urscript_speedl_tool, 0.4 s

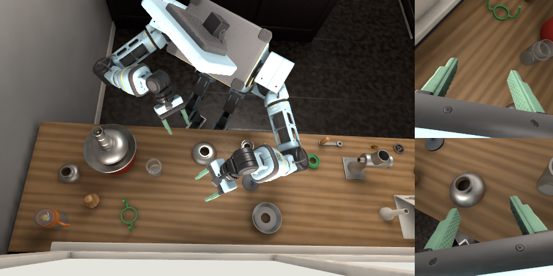R -29 1057 453, 40 71 -58, -83 0 -56, 75. L 72 977 183, -58 77 -26, -42 -1 91, 75. Base. Camera 2013, 8 93 36, 100 -9 0

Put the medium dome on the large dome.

speedl(in_tool([0.037, -0.103, 0.179, 0.19, -0.02, -0.20]), a=5) # right
rq_move(82) # right
speedl(in_tool([-0.150, -0.178, -0.006, 0.17, 0.28, -0.20]), a=5) # left
rq_move(81) # left
set_base([0.000, 0.000, 0.000])
